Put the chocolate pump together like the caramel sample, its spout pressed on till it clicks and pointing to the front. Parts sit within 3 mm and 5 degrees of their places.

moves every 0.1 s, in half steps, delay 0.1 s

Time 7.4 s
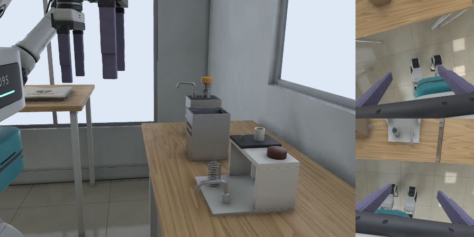C515 R469520407500600500507500400128e418467354 L430531466500600500506500400128e405477536

hold
R500494500 L500494500
R500480500e500482500 L500480500e500482500
R500464500e500464500 L500464500e500464500
R500454500e500456500 L500454500e500456500
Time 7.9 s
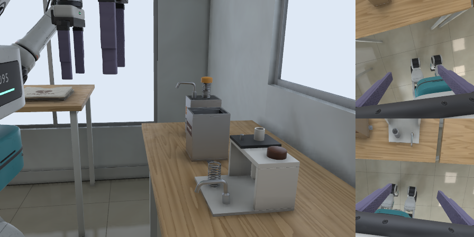C515 R469517407500600500507500400128e418466355 L430527466500600500507500400128e405476536

R500452500e500458502 L500452500e500456498
R500454500e500458502 L500454500e500458498
R500464500e500460498 L500464500e500460500
R500480500e501468496 L500480500e502468502
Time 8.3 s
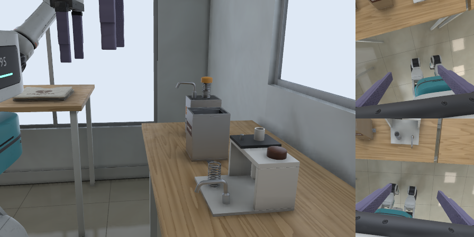C515 R469506407500600500507500400128e418457355 L430517466500600500506500400128e405466535

hold
hold
hold
hold
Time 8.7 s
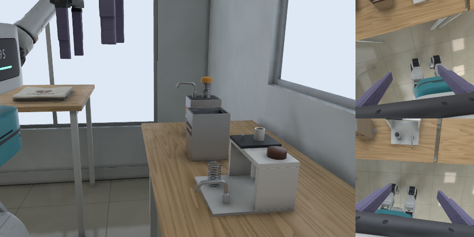C515 R469505407500600500507500400128e418452354 L430516466500600500506500400128e405462536

hold
B505500496
B516500484
B531499470
B544498458
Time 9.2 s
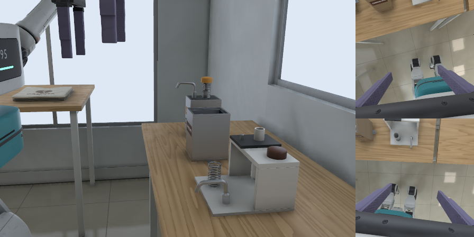C515 R471504405500600500505500400128e419452353 L433515465500600500504500400128e410462535

R505504497 B553498450
B556498447
L500500498 B553498449
B545498456
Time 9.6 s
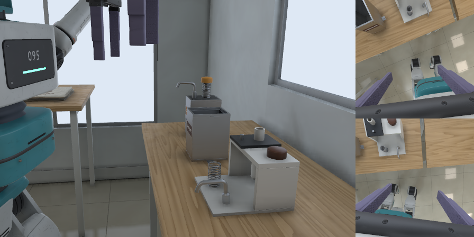C515 R488505389500600500490500400128e429452346 L459516454500600500490500400128e446462527

B532498468
B517499483
R495496503 L495498503
hold
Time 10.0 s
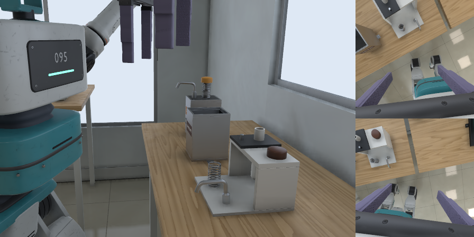C515 R499505376500600500480500402128e435453339 L477516444499600500480500402128e471462518

hold
hold
hold
hold
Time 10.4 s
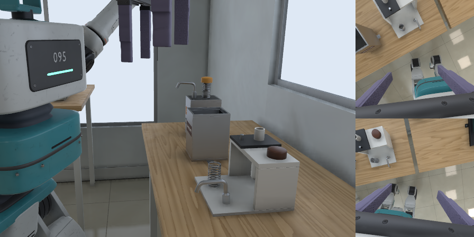C515 R498505377500600500480500402128e435452340 L476516444500600500480500402128e470462518

hold
L520506502500498498460
L544514505500496498460
L568524508499494496460
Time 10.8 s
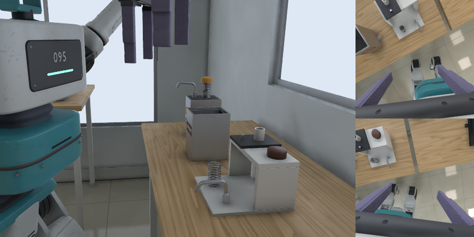C515 R498505377500600500480500402128e435452340 L479516445501600500481500402128e470463518

L588530510500490492500e518520504
L598534512500488490500e516518501
L601534513501486488460e518518500
L603536514501484488460e521518498
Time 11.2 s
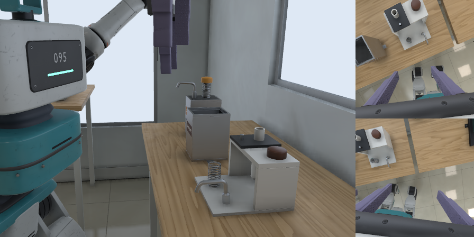C515 R498505377500600500480500402128e435453340 L498523447506600500489501401081e475467519

L603536514501484486500e522518494
L604538512499484485500e520518492
L604538512499484485500e520518490
L601540513501484486500e523520486
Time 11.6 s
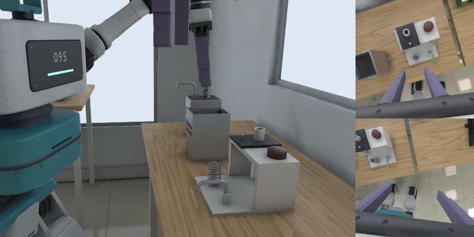C515 R498505377500600500480500402128e435452340 L521531450514599501501501400052e480471517

L600542513501486486500e526520483
L600546513501486488500e526524481
L596550512498488489500e527526479
L586556510500492492500
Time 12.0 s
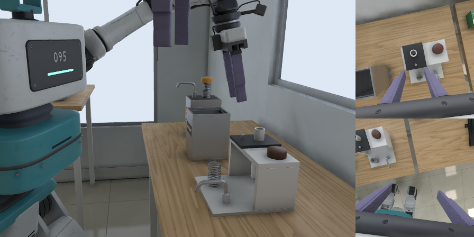C515 R498505377500600500480500402128e435452340 L542541452522598504512501401052e485476513

L574556507499494494500
L550548504
L526536501
L511522498
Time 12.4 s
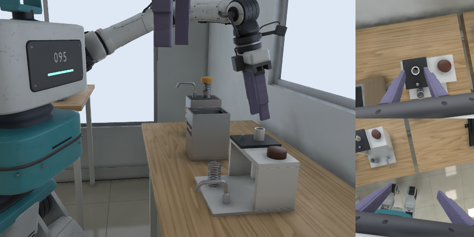C515 R498505377500600500480500402128e435452340 L556553454524597504516500401052e491483509

L502510498500500498500
hold
L500500500
hold
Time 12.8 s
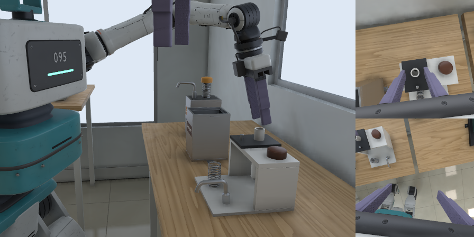C515 R498505377500600500480500402128e435453340 L557555454525597504516500401052e492484509

hold
L500516500
L498530500
L498542500
L500544500
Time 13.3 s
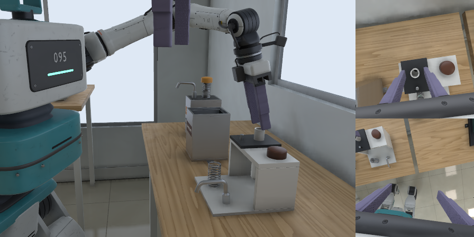C515 R498505377500600500480500402128e435453340 L556559454525597504516500401052e492486509

L500536500
L500524500
L500512500
hold
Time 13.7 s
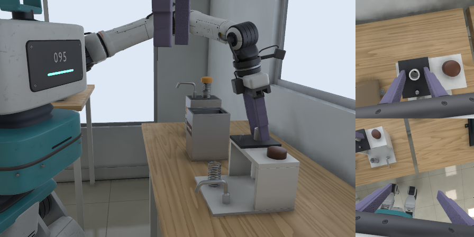C515 R498505377500600500480500402128e435453340 L556566454525597504516500401052e494489509

hold
hold
L500498500500500500467
hold
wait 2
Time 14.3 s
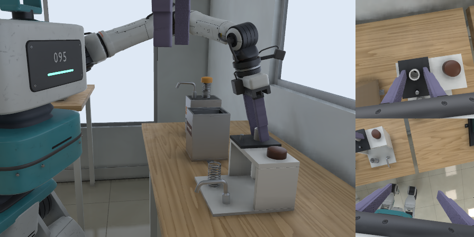C515 R498505377500600500480500402128e435453340 L556566454525597504516500401037e494489509

hold
hold
L500494500
L500480500500500500490
L500458500
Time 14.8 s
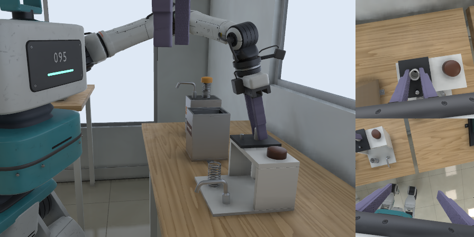C515 R498505377500600500480500402128e435453340 L556565454525597504516500401026e494489509

L500434500e488472498
L500416500e485464493
L500404500e484462490
L500400502e484464490
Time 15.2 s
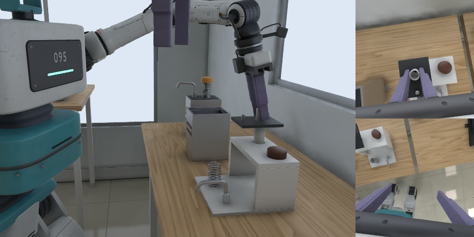C515 R498505377500600500480500402128e435453340 L556553454525597504516500401026e491483509

L496400507e483466492
L486416526e477472512
L472440555
L461462578
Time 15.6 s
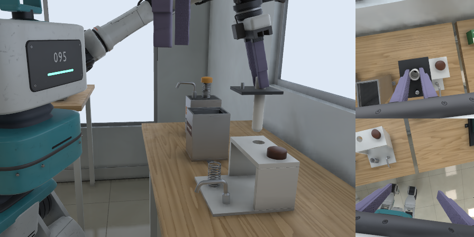C515 R498505377500600500480500402128e435452340 L555532456525597504516500401026e487476508

L457478589
L456490591
L455498589
L455500589e450520573
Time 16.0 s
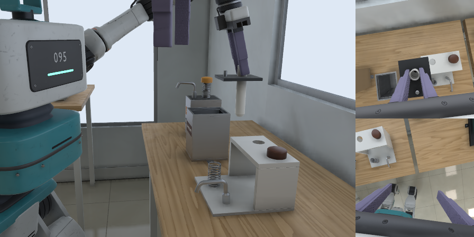C515 R498505377500600500480500402128e435453340 L546526475526596504516499401026e478477526

L454500591e447524569
L455502589
L457504587
L464502576
